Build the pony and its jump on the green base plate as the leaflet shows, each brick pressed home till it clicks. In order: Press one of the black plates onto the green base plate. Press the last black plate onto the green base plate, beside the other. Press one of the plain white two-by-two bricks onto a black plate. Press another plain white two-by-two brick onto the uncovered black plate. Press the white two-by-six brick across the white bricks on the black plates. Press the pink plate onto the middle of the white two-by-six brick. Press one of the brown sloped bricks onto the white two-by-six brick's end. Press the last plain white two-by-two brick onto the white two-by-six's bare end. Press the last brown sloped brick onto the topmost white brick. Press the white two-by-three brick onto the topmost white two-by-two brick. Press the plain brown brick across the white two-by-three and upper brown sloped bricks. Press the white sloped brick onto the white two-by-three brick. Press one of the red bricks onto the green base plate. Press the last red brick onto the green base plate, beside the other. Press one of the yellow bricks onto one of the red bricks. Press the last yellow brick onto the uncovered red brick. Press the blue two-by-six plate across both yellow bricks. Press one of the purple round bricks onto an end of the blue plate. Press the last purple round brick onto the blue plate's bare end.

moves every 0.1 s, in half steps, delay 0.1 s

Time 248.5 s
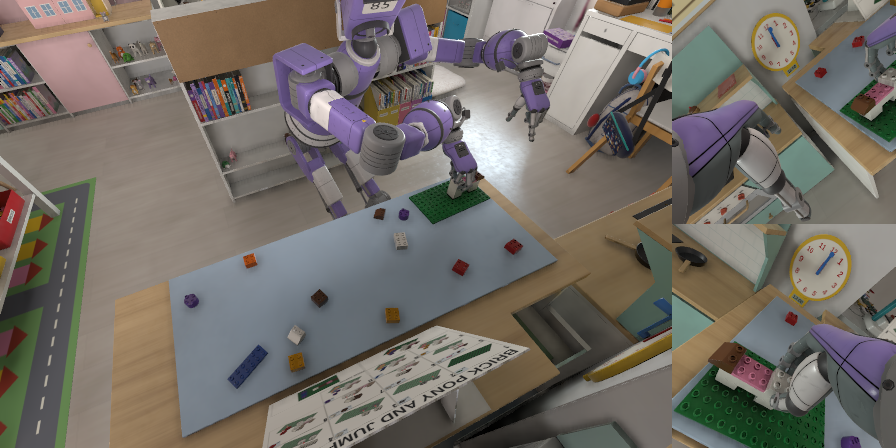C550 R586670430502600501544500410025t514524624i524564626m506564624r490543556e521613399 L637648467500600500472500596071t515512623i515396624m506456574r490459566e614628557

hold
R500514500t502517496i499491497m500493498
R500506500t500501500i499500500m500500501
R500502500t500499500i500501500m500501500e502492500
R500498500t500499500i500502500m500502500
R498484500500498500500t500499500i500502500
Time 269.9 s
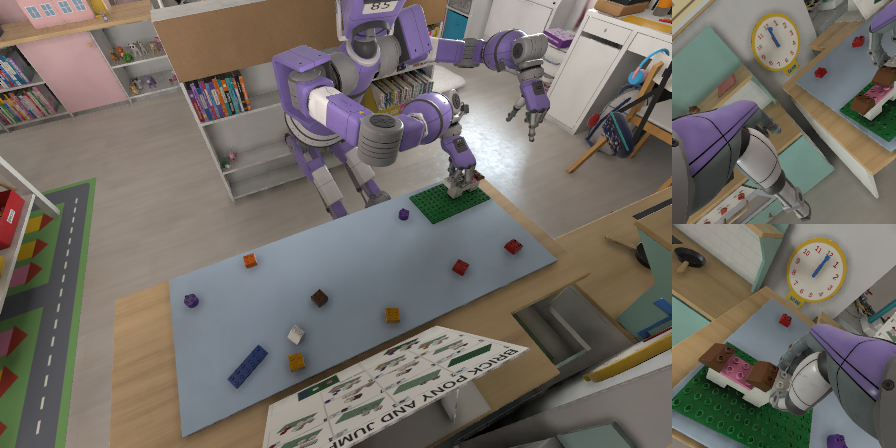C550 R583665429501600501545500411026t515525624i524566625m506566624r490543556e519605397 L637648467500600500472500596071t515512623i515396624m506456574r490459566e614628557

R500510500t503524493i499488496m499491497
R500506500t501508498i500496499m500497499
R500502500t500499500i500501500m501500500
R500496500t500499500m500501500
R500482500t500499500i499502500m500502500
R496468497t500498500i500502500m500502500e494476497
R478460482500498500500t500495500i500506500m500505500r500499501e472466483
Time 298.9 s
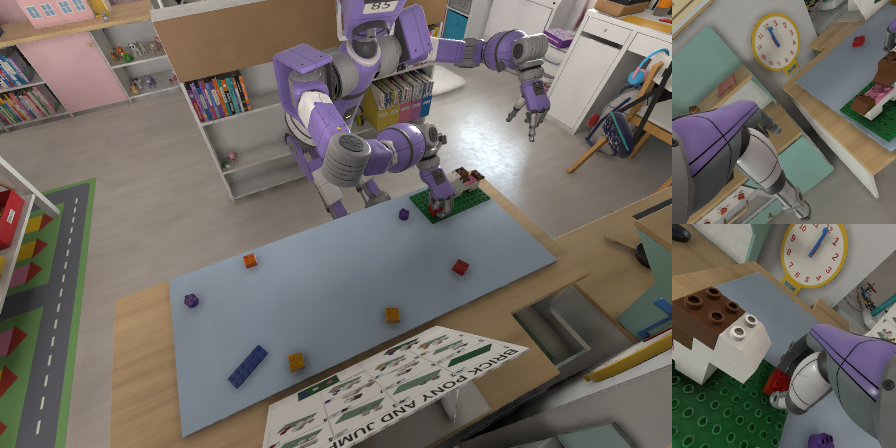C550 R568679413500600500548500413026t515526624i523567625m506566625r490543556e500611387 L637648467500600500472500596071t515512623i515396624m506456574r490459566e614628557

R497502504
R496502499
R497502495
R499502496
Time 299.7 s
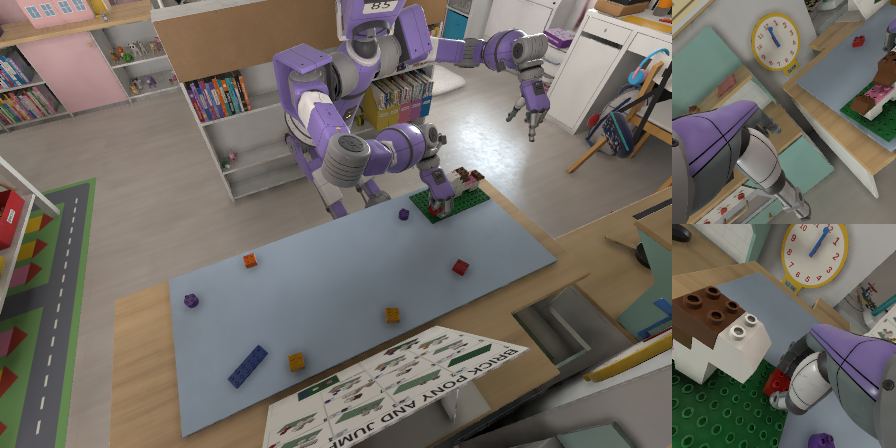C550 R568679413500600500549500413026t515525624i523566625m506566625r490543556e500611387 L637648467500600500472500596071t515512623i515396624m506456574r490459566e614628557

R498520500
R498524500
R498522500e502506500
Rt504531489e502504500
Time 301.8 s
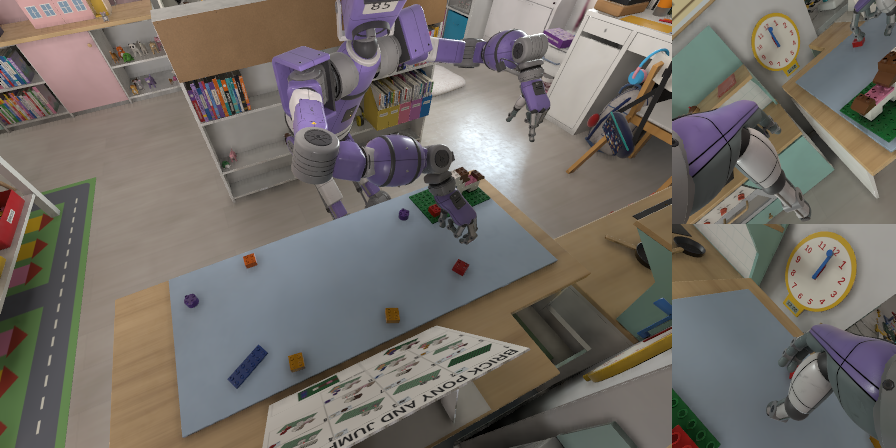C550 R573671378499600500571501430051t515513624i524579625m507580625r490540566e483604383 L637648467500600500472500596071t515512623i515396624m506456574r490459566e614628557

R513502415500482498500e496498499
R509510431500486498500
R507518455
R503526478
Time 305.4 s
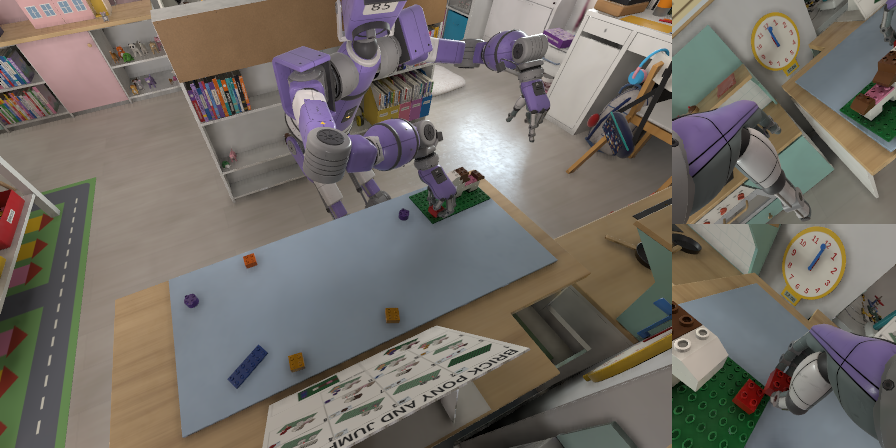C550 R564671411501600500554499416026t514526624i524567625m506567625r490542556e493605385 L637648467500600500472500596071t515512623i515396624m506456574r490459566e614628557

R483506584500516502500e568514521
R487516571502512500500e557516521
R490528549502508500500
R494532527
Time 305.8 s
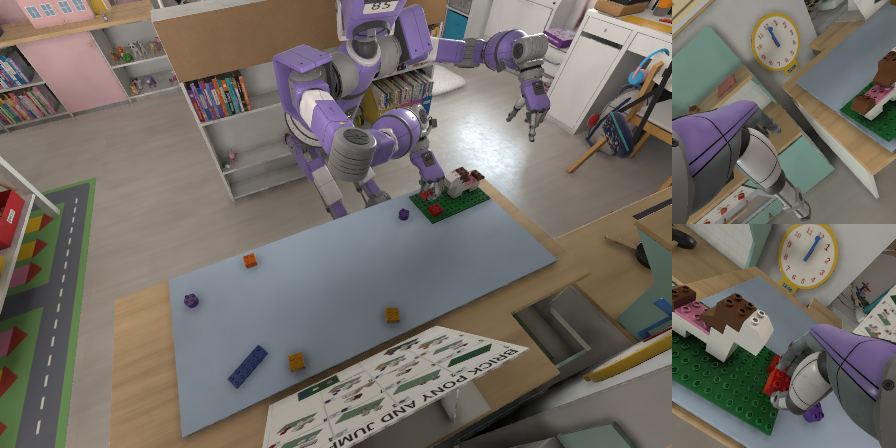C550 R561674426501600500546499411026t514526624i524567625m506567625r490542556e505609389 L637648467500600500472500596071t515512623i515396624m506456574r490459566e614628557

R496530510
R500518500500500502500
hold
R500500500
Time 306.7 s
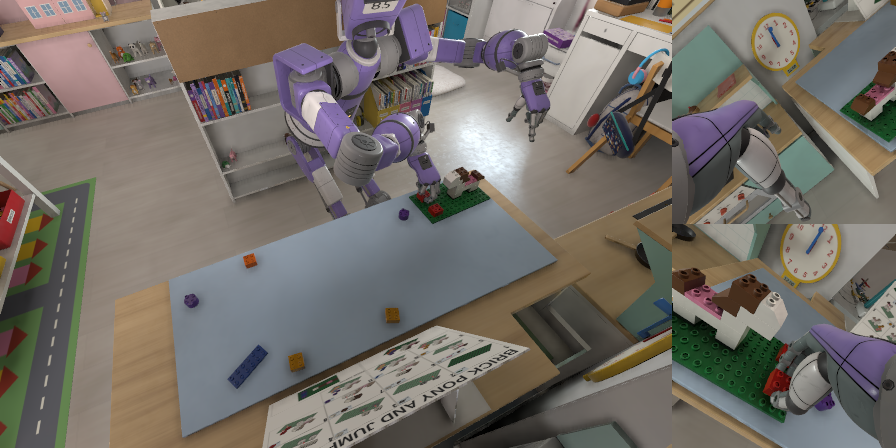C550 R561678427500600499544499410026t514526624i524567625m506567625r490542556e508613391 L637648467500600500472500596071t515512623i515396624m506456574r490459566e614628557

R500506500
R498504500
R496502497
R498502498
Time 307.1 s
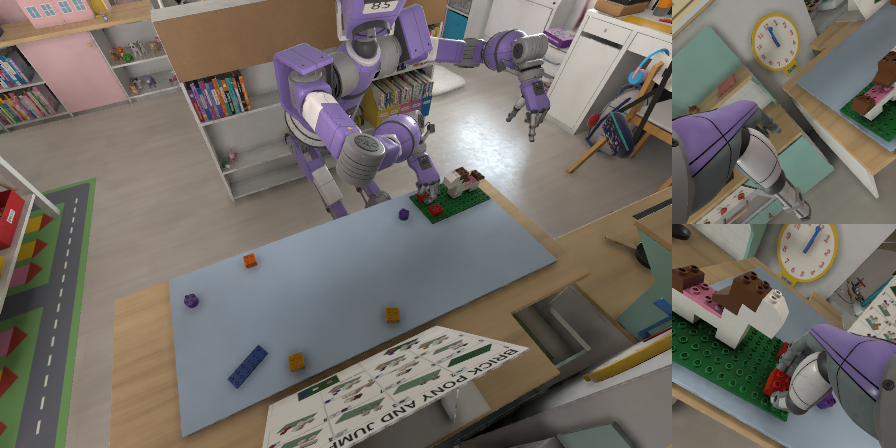C550 R560679427500600498543498410026t515526624i524567625m506567625r490542556e508613391 L637648467500600500472500596071t515512623i515396624m506456574r490459566e614628557

R502500498
R504500501
R504502503
R499502504
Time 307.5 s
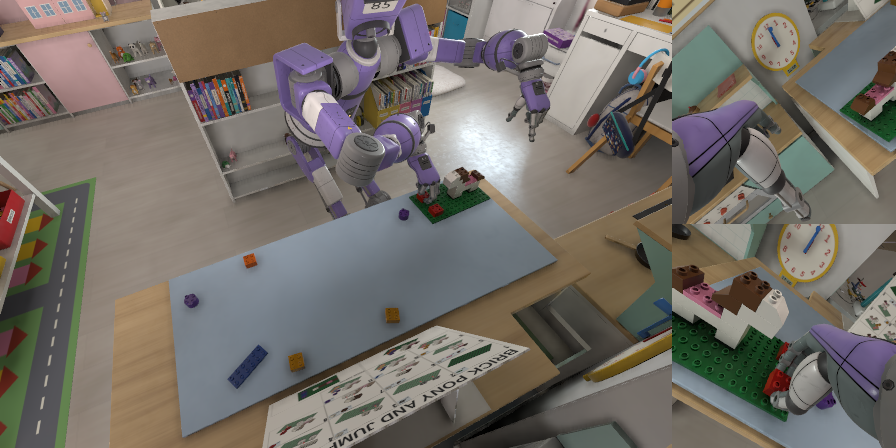C550 R561679427500600498543498410026t514526624i524567625m506567625r490542556e508613391 L637648467500600500472500596071t515512623i515396624m506456574r490459566e614628557

R497502504
R498502502
R498504498
R498512498
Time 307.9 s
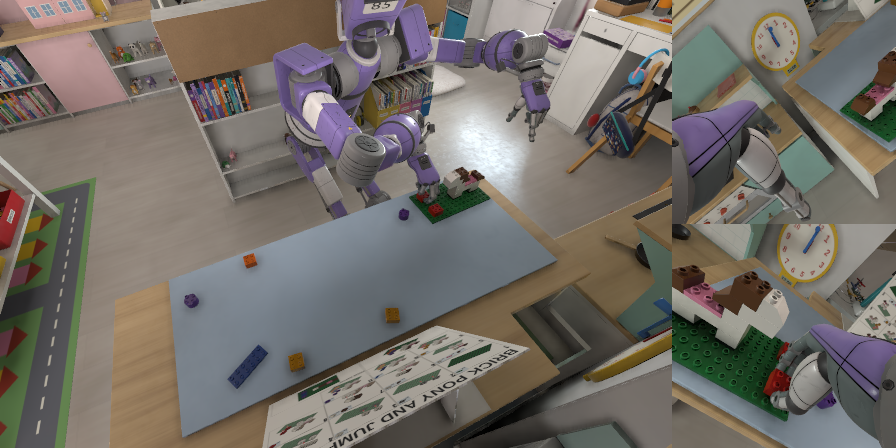C550 R561679427500600498543498410026t514526624i524567625m506567625r490542556e508614391 L637648467500600500472500596071t515512623i515396624m506456574r490459566e614628557

R500520500
R500522500
R500520500e506504503
hold
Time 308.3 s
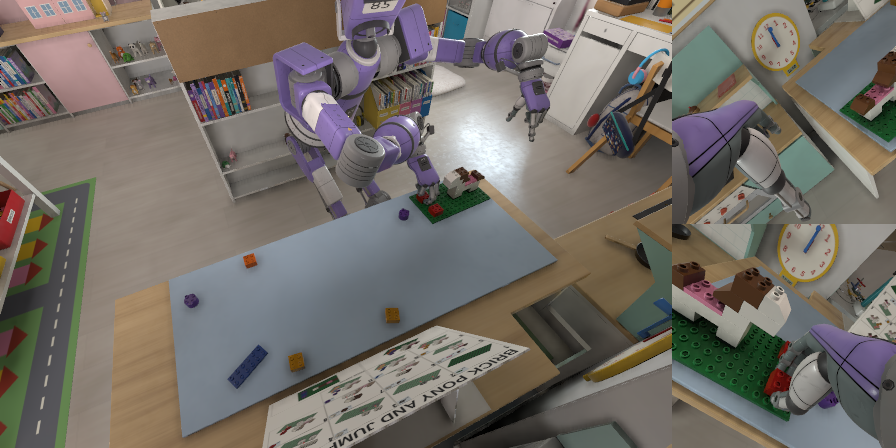C550 R561680427501600498543498410025t514526624i524567625m506567624r490542556e508614391 L637648467500600500472500596071t515512623i515396624m506456574r490459566e614628557

hold
hold
R500512500t502516496i499493498m500493498
R500504500t500501500i500500501m500499500
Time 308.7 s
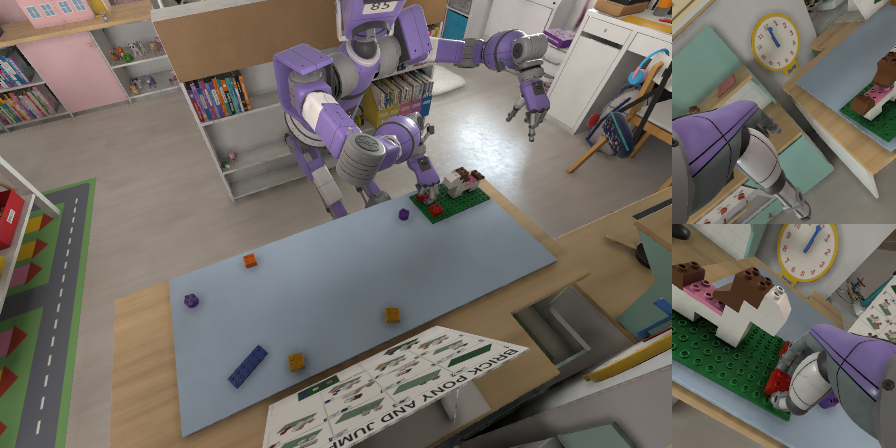C550 R561680427500600498543498410026t514526624i524567625m506567624r490542556e509614391 L637648467500600500472500596071t515512623i515396624m506456574r490459566e614628557

R500500500t500499500i500501500m500501500
R500496500t500499500i500501500m500501500
R500484500t500499500i500502500m500502500
R499472494t500498500i500502500m500502500
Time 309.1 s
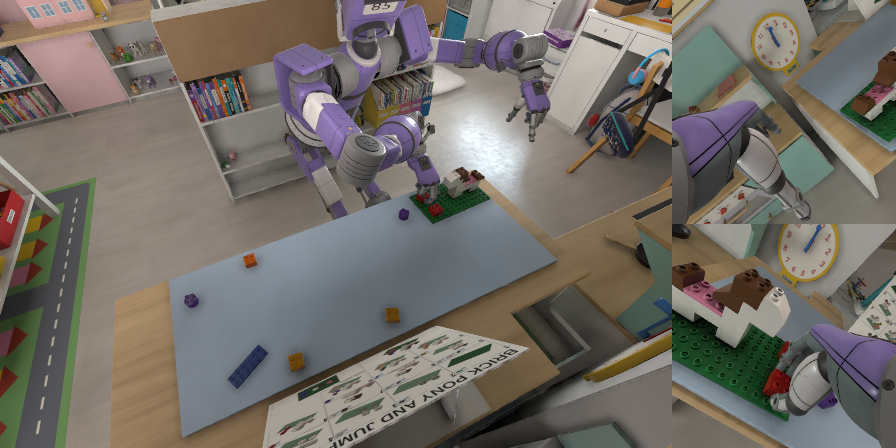C550 R561679427500600498543498410031t514524624i524569625m506569625r490542556e508613391 L637648467500600500472500596071t515512623i515396624m506456574r490459566e614628557

R490466472500504500500t501491500i500508500m500508500r500499504
R482468447500508500500t501490500i500510500m500509500r500499505
R473480425500508500500r500499505e427474472
R469490412500510500500m500504500r500499506e415476472
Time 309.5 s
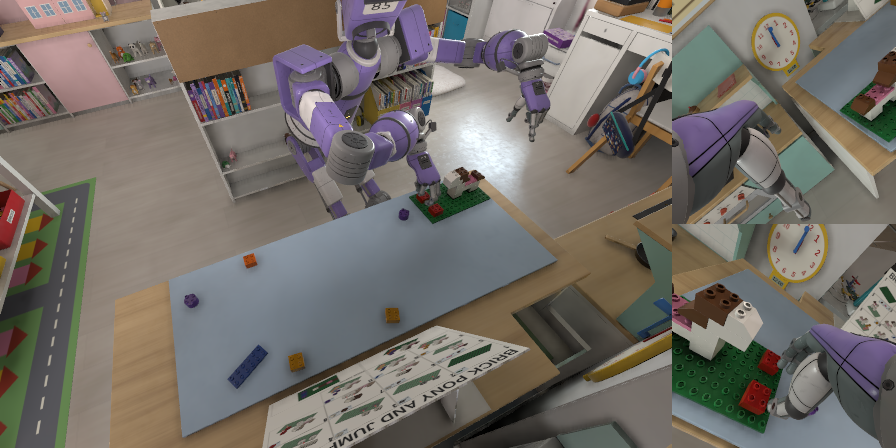C550 R557672417500600498539498408049t515515624i524579625m506578625r490541560e498608386 L637648467500600500472500596071t515512623i515396624m506456574r490459566e614628557

R466496406500512500500t500499500r500499505e412482478
R467498404500512500500e413490484
R465498401500512500500e416494491
R465498401500512500500r500500501e422494496
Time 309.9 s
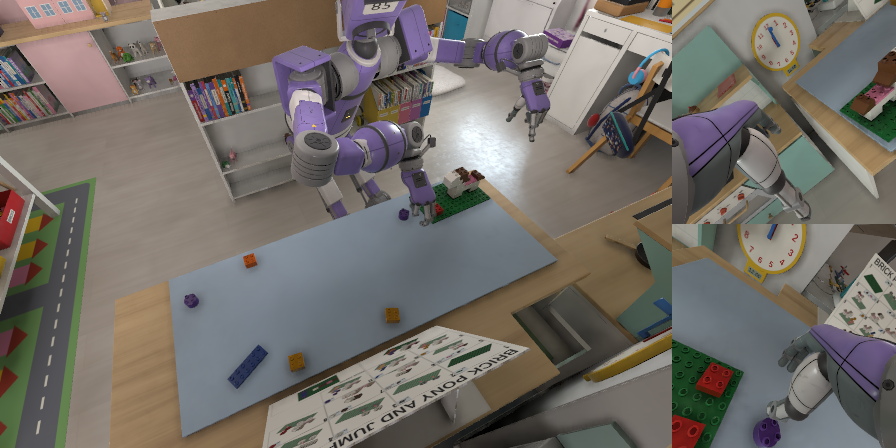C550 R550672396500600499531499405051t515513624i524579625m506580625r490540565e479605383 L637648467500600500472500596071t515512623i515396624m506456574r490459566e614628557

R465498401500514500500e429494499
R465500403500514500500e439498502
R465500403500514500500e447498504
R467498404500514498500e455496505
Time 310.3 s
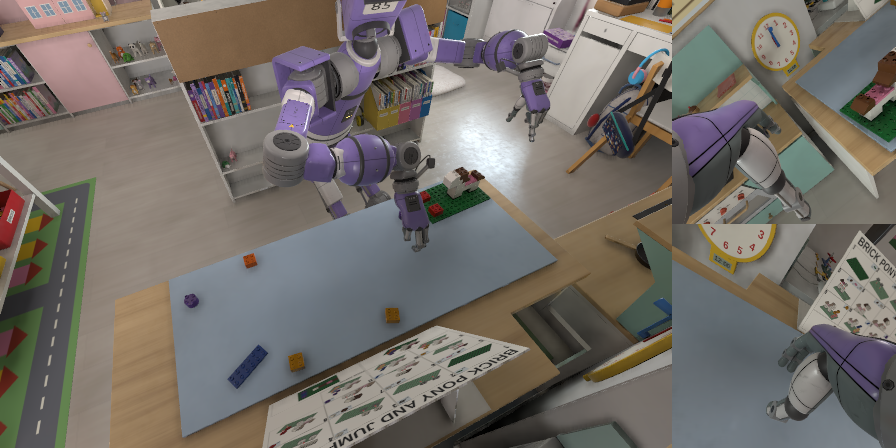C550 R542672374499600499521500402051t515513624i524579625m506580625r490540566e465604383 L637648467500600500472500596071t515512623i515396624m506456574r490459566e614628557

R467498404500512498500
R465496401500512500500
R465498403500512500500
R466500406500512500500e485498504
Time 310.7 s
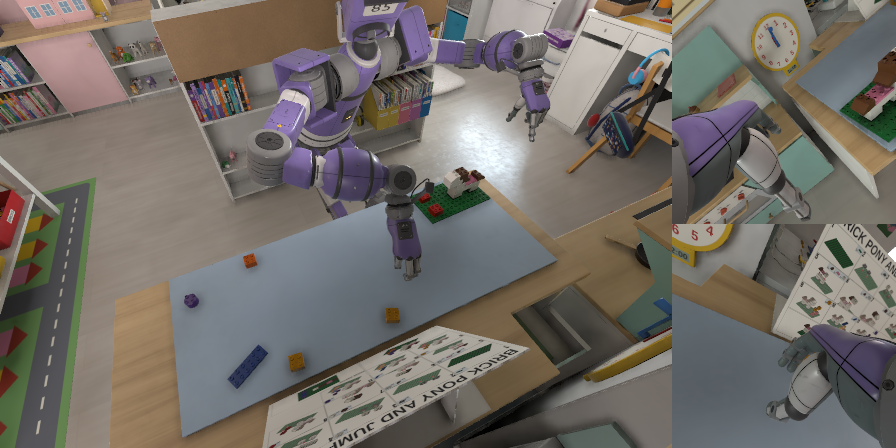C550 R534671353500600500512500401051t515513624i524579625m506580625r490540566e458605384 L637648467500600500472500596071t515512623i515396624m506456574r490459566e614628557

R468500408498512500500e496496501
R468500410498512500500
R473506425500508500500
R481510440498506498500
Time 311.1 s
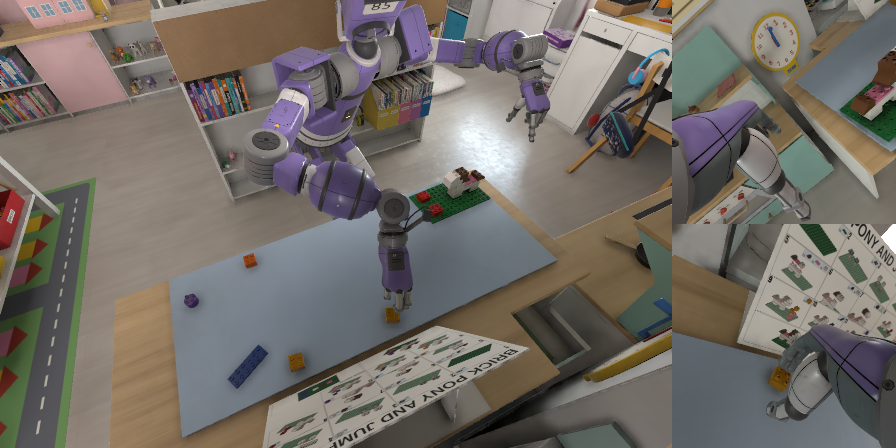C550 R528671334500600501504501400051t515513624i524580625m506580625r490540566e457605384 L637648467500600500472500596071t515512623i515396624m506456574r490459566e614628557

R488520462
R492526485
R497518495
hold
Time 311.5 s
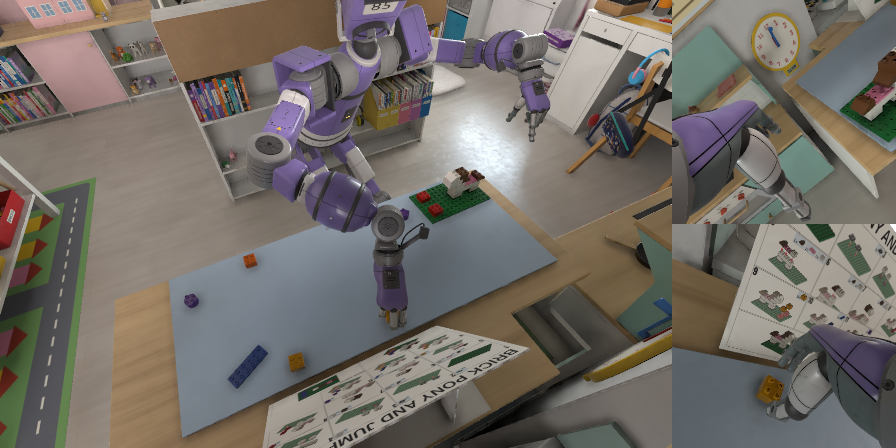C550 R526676329501600500502500400051t515513624i524580625m506580625r490540566e458607384 L637648467500600500472500596071t515512623i515396624m506456574r490459566e614628557

hold
hold
R502516500500500502500t500505500i500495500m500495500
R502532500
R502532500t500505500i500495500
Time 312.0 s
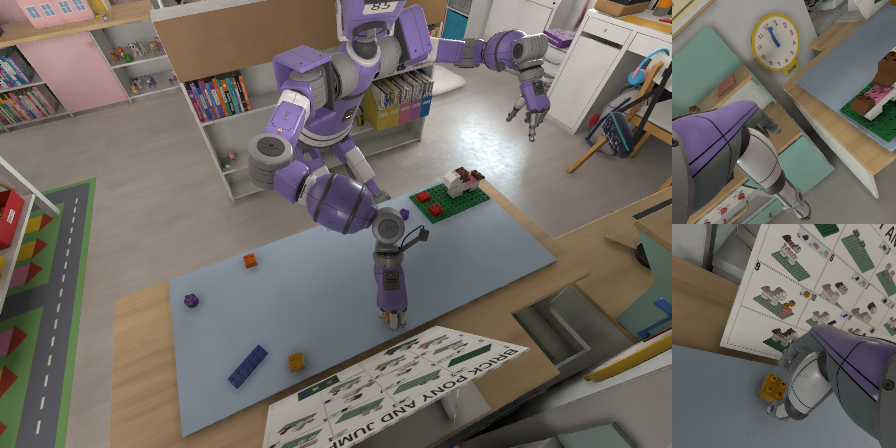C550 R526679329500600500502500400044t515517624i524576625m506576625r490540566e459608384 L637648467500600500472500596071t515512623i515396624m506456574r490459566e614628557

R500522500t500504500i500495500m500496500
R500510500t500504500i500495500m500496500
R500504502500502500500t500504500i500495500m500496500
Rt500504500i500495500m500496500
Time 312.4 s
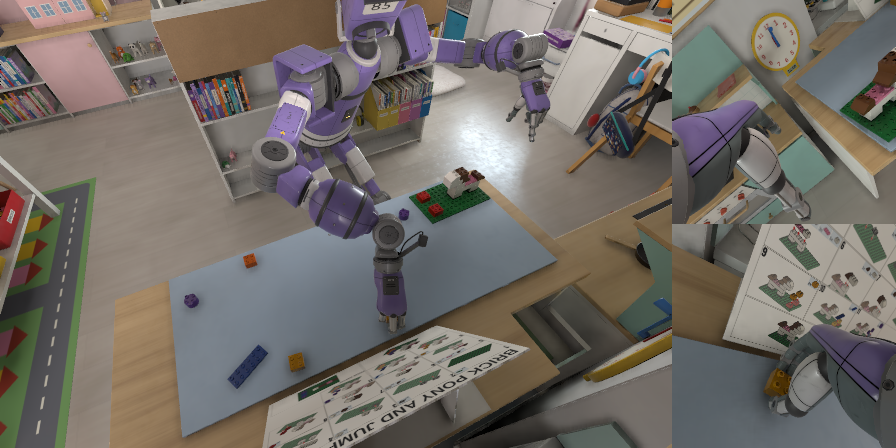C550 R526682329500600500502500400034t515521624i524570625m506571625r490540566e460610384 L637648467500600500472500596071t515512623i515396624m506456574r490459566e614628557

R500500500t500504500i500495500m500496500
Rt500504500i500495500m500496500
Rt500499500i499500500m500496500
Rt500501500i500498500m500501500
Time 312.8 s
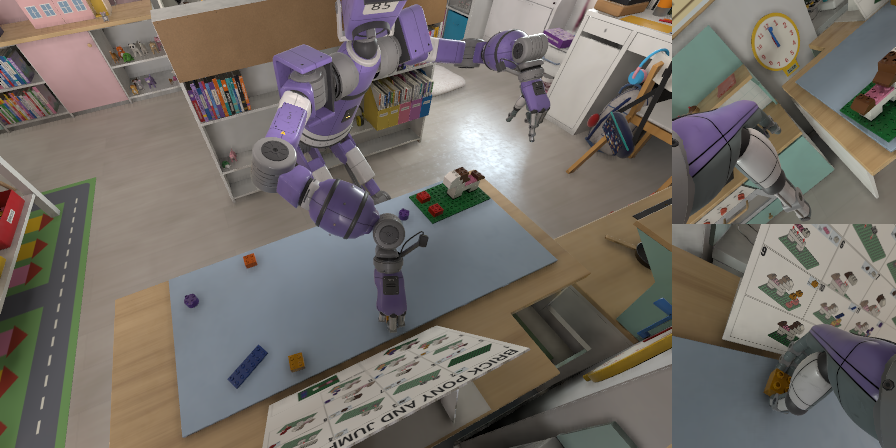C550 R526682329500600500501500400029t515523625i524567626m506568625r490540566e460610384 L637648467500600500472500596071t515512623i515396624m506456574r490459566e614628557

Rt501513497i499493498m500496498r500500499
Rt502526492i499487496m499491496r500500497
Rt503532489i498484495m499486495
R500496500i498484495r500500497
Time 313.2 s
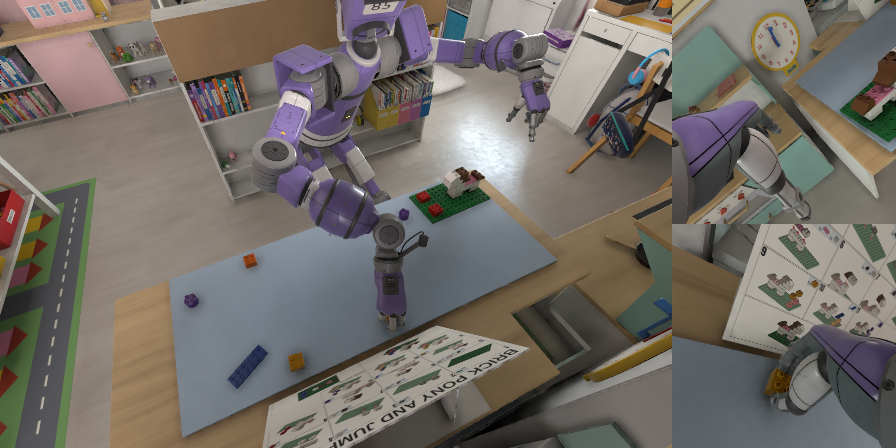C550 R526682329500600500502500400026t514526624i524566625m506567625r490540564e460610384 L637648467500600500472500596071t515512623i515396624m506456574r490459566e614628557

R502480502500498500500i497483495m500486495r500500497e498486500
R505462509t504530489r500500497e494476501
R517456533500496500500r500500497
R529462559500492500500
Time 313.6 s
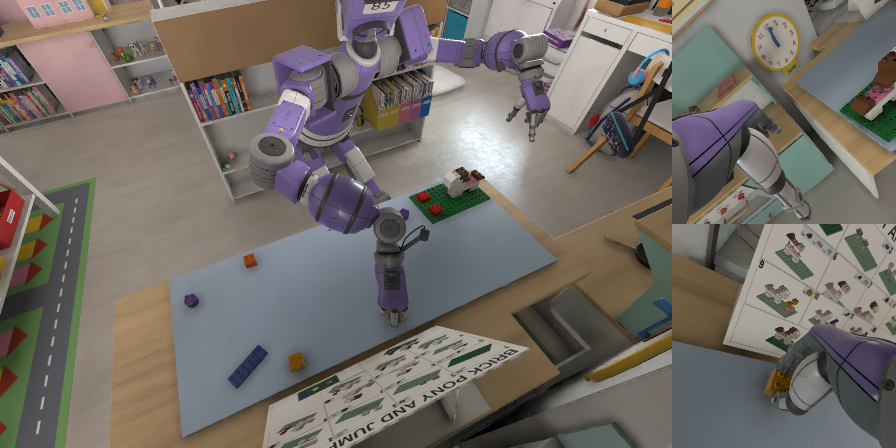C550 R528675332500600500503500400026t514526624i523566626m507567625r490540560e459606384 L637648467500600500472500596071t515512623i515396624m506456574r490459566e614628557

R538476577500490500500i498483494r500501497
R545486586502488500500
R548492591502488500500e523492496
R546492592502488500500r500501499e525490496
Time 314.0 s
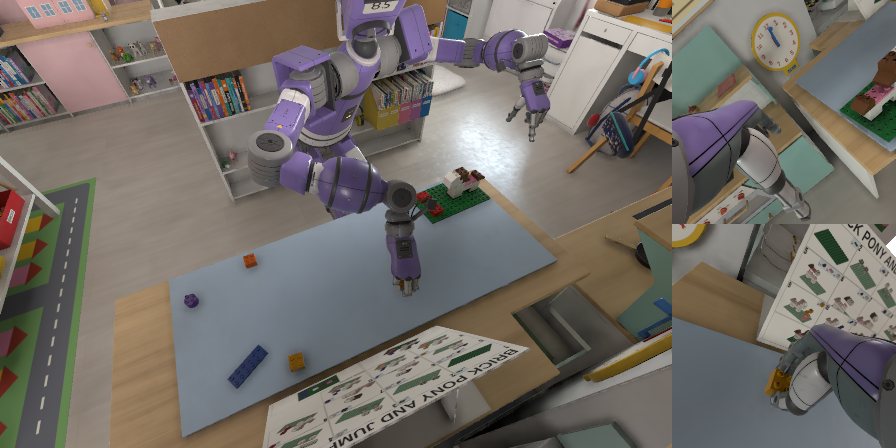C550 R537671350500600500512500401026t514526624i524566626m507567625r490541557e461605384 L637649467500600500472500596071t515512623i515396624m506456574r490459566e614628557

R546492594500486500500e535492495
R548492593500486500500
R548494595502486502500r499501499
R546492592502486500500
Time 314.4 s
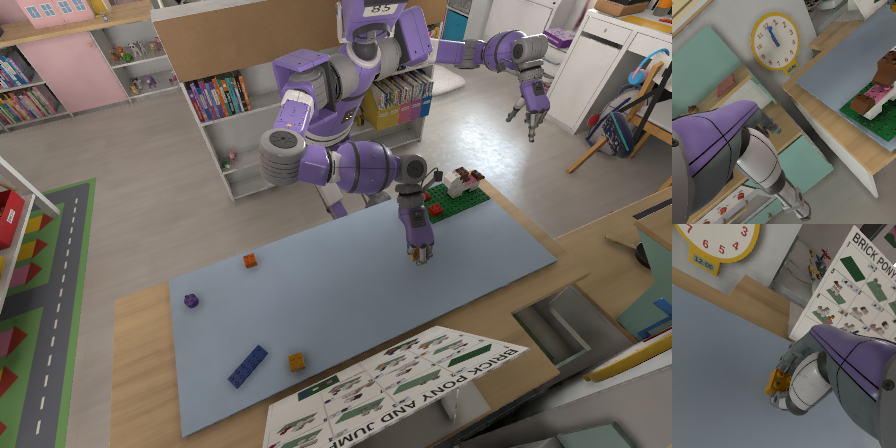C550 R547669371500600499522499402026t514526624i524566626m507567625r490542556e469603383 L637648467500600500472500596071t515512623i515396624m506456574r490459566e614629557

R546494594502486500500e561494502
R548492593502486500500e564492502
R548492591500486500500e570496505
R544496592500488500500e575500510
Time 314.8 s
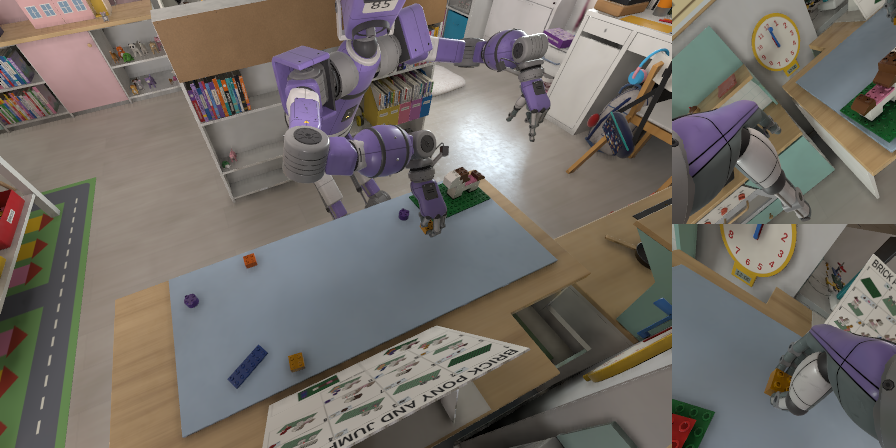C550 R557668391500600500532500405026t514526624i524566626m507567625r489543556e483603383 L637649467500600500472500596071t515512623i515396624m506456574r490459566e614628557

R546492590500488500500e577500514
R541500584502490500500e574502518
R534512566502492500500
R525524548500494500500
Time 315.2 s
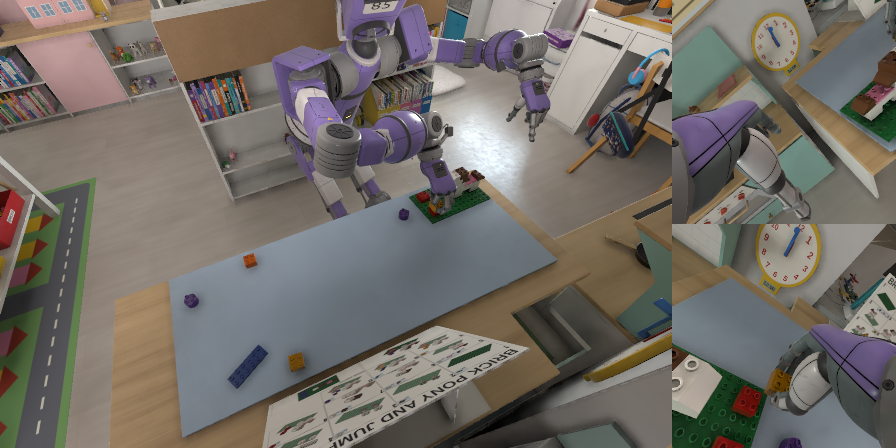C550 R566668409500600500539500408026t514526624i524566626m507567625r489543556e499603387 L637649467500600500472500596071t515512623i515396624m506456574r490459566e614628557

R514530529500496500500
R505528509
R500516500
Rt505530489
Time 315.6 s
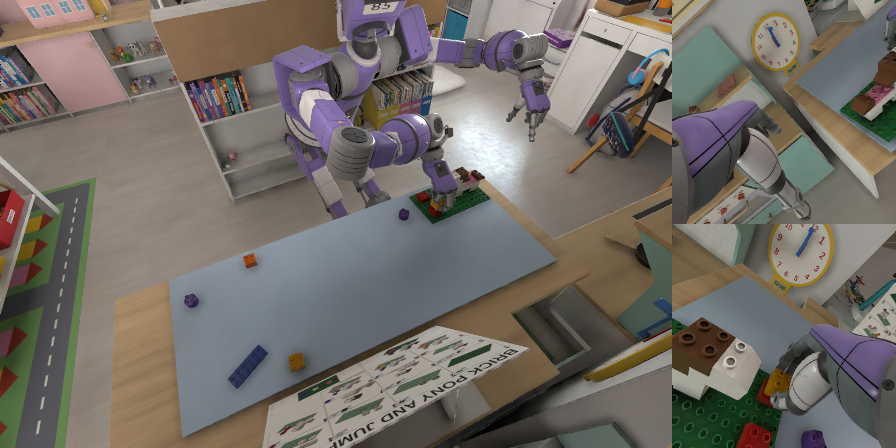C550 R568674413500600500541500409026t514526624i524566626m507567625r489543556e503607388 L637648467500600500472500596071t515512623i515396624m506456574r490459566e614628557

hold
hold
R498504500500500498500
R498506500499498496500
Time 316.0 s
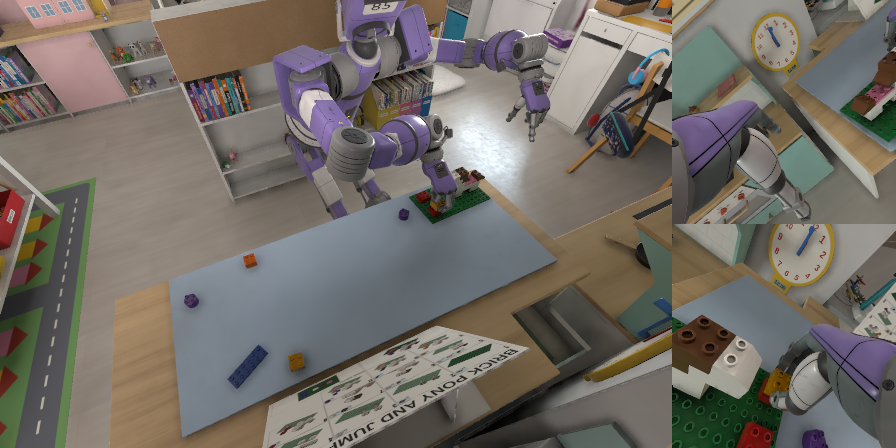C550 R568674413500600500541500409026t515526624i524566626m507567625r489543556e502607388 L637648467500600500472500596071t515512623i515396624m506456574r490459566e614628557

R498506500
R498506500500500500500
R498504500
R496502499
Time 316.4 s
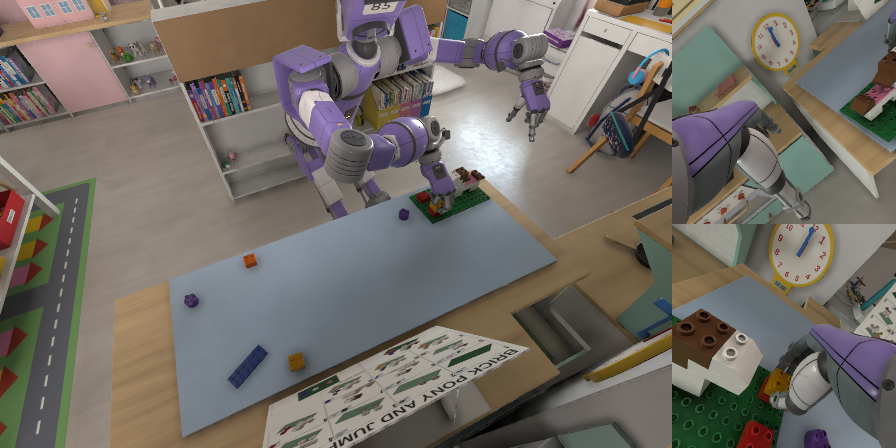C550 R568675413501600500541499409026t515526624i524566626m507567625r489543556e502608388 L637648467500600500472500596071t515512623i515396624m506456574r490459566e614628557

R498502502
R499502504
R503502505
R506502501
